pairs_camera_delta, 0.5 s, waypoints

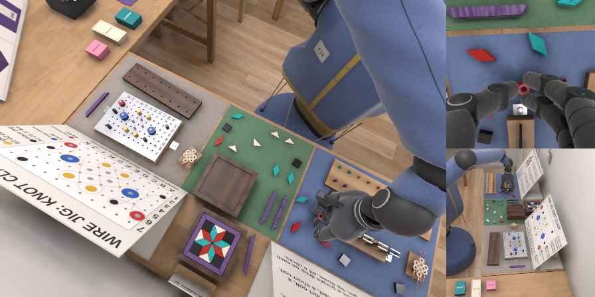R 262 183 594, -6 33 94, 56 -77 31, 2, tips 0 -13 176, 15 12 178, -15 11 178. Base. Camera 634, 6 -34 -94

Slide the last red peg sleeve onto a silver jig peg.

position x=-2 y=-12 z=-28 rotation rx=-0.4 ry=+0.4 rz=+0.4 grip=-2 thumb thumb_x=+0 thumb_y=+8 thumb_z=-3 index index_x=+0 index_y=-6 index_z=-2 middle middle_x=+0 middle_y=-5 middle_z=-2 | base forward=+0 left=+0 turn_left=+0.0
